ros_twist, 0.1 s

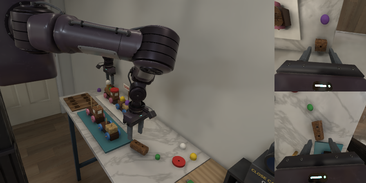R 388 -228 84, -1 0 -100, -97 -22 1, 56. L 589 410 60, 7 0 -100, -4 100 0, 59. Base. Camera 10 -756 604, 53 73 -43, 82 -57 4

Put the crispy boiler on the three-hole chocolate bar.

right_twist: {linear: {x: 0.016, y: -0.043, z: -0.060}, angular: {x: 0.00, y: -0.11, z: 0.13}}
right_gripper: {position: 0.056}
left_twist: {linear: {x: 0.000, y: 0.000, z: 0.000}, angular: {x: 0.00, y: 0.00, z: 0.00}}
left_gripper: {position: 0.059}
cmd_vel: {linear: {x: 0.000, y: 0.000}, angular: {z: 0.00}}
